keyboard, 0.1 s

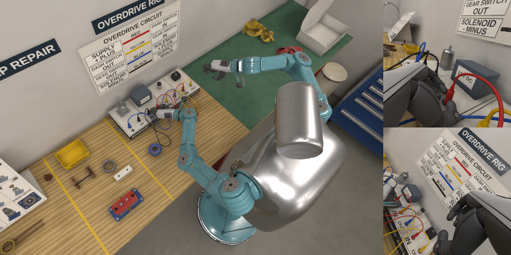R 156 862 758, -30 93 20, -87 -35 34, 13, tips 17 27 107, 18 66 108, 6 44 74. L -112 1092 714, -47 51 72, 87 12 48, 8, tips 19 -30 107, 18 -64 108, 6 -43 74. Base. Camera 1141, 7 88 48, 100 -8 0

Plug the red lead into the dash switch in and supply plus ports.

L> d1 z4 thumb -1 0 0
